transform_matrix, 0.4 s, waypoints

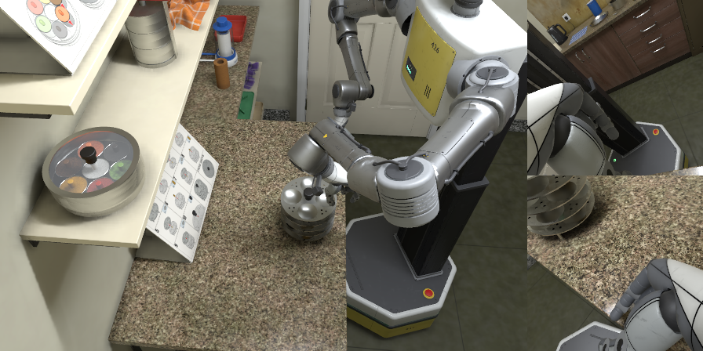R 246 -126 910, -42 55 -72, 88 5 -47, 13, tips 15 30 134, 16 72 136, 7 47 80, -11 44 71. L 399 198 1107, 0 0 -100, 100 -2 0, 26, tips 14 -22 134, 17 -81 135, 7 -47 80, -11 -44 71. Base. Camera 745 899 2141, -11 -63 -77, -97 22 -4
right matrix: 0.222 0.881 -0.418 0.246 0.833 0.052 0.551 -0.126 0.507 -0.470 -0.722 0.910; gripper: 0.013; thumb: 0.015 0.030 0.134; index: 0.016 0.072 0.136; middle: 0.007 0.047 0.080; ring: -0.011 0.044 0.071
left matrix: 0.017 1.000 0.003 0.399 1.000 -0.017 0.001 0.198 0.002 0.003 -1.000 1.107; gripper: 0.026; thumb: 0.014 -0.022 0.134; index: 0.017 -0.081 0.135; middle: 0.007 -0.047 0.080; ring: -0.011 -0.044 0.071
base: 0.000 0.000 0.000

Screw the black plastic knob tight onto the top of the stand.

done
